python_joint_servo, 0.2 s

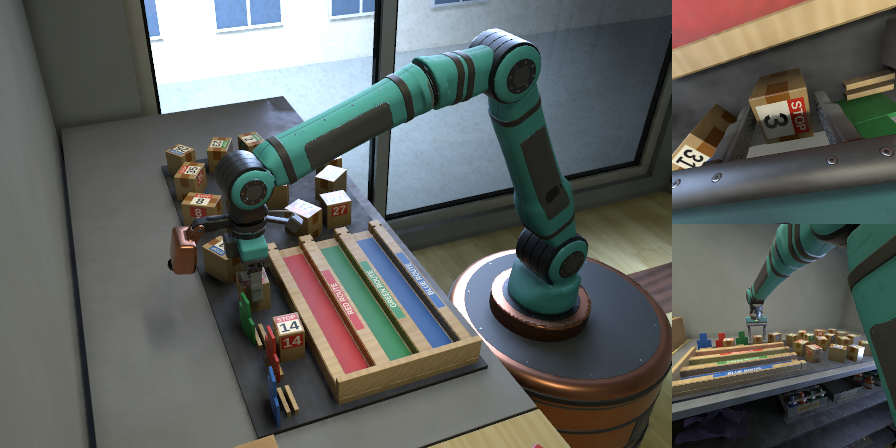R joints -25 22 84 0 74 10, 785 350 60, 0 0 -100, -27 96 0, 66. Camera 677 1324 852, -4 -83 -56, -100 5 0
arm.servo_j([-0.445, 0.382, 1.471, 0.002, 1.286, 0.172])
arm.gripper.move(0.066)

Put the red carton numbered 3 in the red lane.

arm.servo_j([-0.446, 0.381, 1.471, 0.000, 1.288, 0.173])
arm.gripper.move(0.047)
